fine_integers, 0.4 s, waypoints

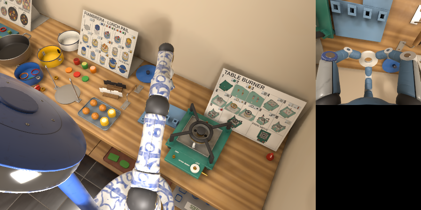R 642 257 1024, 0 1 -100, 32 95 1, 38, tips 0 -27 132, 23 14 132, -23 14 132. Base. Camera -127 -178 2079, 49 31 -81, 53 -85 1
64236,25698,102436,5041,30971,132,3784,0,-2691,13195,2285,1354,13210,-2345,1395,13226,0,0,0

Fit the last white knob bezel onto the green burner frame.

64227,25772,102420,5040,30969,118,2320,0,-2439,13090,1871,1183,13044,-1881,1114,12974,-154,-5084,2
